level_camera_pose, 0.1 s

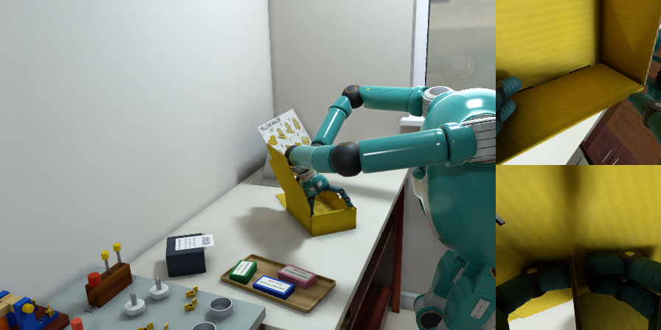R 147 693 1553, -31 95 -3, -15 -8 -98, 12, tips 0 -14 125, 12 16 125, -12 15 130. L 243 626 1368, 50 86 -11, 87 -49 8, 109, tips 0 61 145, 12 -61 147, -12 -69 145. Base. Camera 693, -2 30 95, 100 7 0
R537673638469595497485492402012t500500500i500500500m500500500 L561656592550586489587451508109t500500500i500500500m500500500 B500500500

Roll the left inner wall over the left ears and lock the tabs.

R537678639470595498484493402019t500497505i500503505 L561657592549586489587452510105m500510503
